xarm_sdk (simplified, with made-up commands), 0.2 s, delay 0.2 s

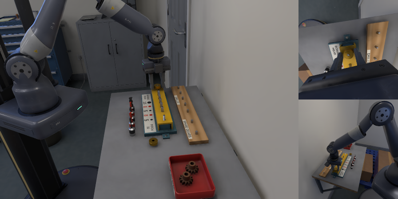R 438 310 65, -1 0 -100, 78 63 -1, 37. Base. Camera 815 -479 502, -41 76 -50, 90 44 -7
arm.set_servo_cartesian([437.9, 309.7, 65.2, -179.5, 0.0, 129.1])
arm.set_gripper_position(288)
base.move(0.0, 0.0, 0.0)

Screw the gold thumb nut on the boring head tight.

arm.set_servo_cartesian([437.4, 310.0, 65.2, -179.8, -0.6, 181.9])
base.move(0.1, 0.0, 0.0)
